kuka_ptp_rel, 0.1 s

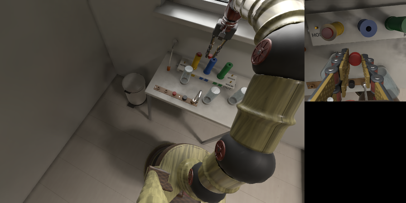R joints -5 21 16 72 0 72 15, 681 57 953, -1 0 -100, -18 -98 0, 23. Torso joints 31. Base. Camera 36 211 1500, 41 13 -90, 31 -95 0

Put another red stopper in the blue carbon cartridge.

PTP_REL {A1 1.02, A2 1.81, A3 -0.44, A4 -1.89, A5 -0.01, A6 0.49, A7 -1.02}
GRIP(16.7)
